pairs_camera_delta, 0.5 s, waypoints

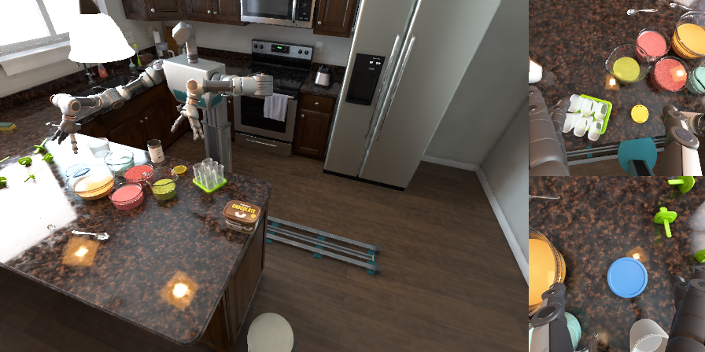R -1081 -159 1445, -27 92 27, -84 -36 40, 126, tips 0 -83 141, 23 102 129, 0 82 143, -23 102 129. L -408 -217 1345, -29 94 17, -87 -34 36, 126, tips 0 76 145, 23 -101 130, 0 -74 147, -23 -101 130. Base. Camera 1005, 4 -78 -63

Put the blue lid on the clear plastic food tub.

R: position x=-28 y=+81 z=+87 rotation rx=-0.1 ry=-0.3 rz=-0.3 thumb thumb_x=+0 thumb_y=+0 thumb_z=+0 index index_x=+0 index_y=+1 index_z=-1 middle middle_x=+0 middle_y=+0 middle_z=+0 ring ring_x=+0 ring_y=+1 ring_z=-1 | L: position x=-1 y=+0 z=+0 thumb thumb_x=+0 thumb_y=+0 thumb_z=+0 index index_x=+0 index_y=-2 index_z=-2 middle middle_x=+0 middle_y=+0 middle_z=+0 ring ring_x=+0 ring_y=-2 ring_z=-2 | base forward=+0 left=+0 turn_left=+0.0
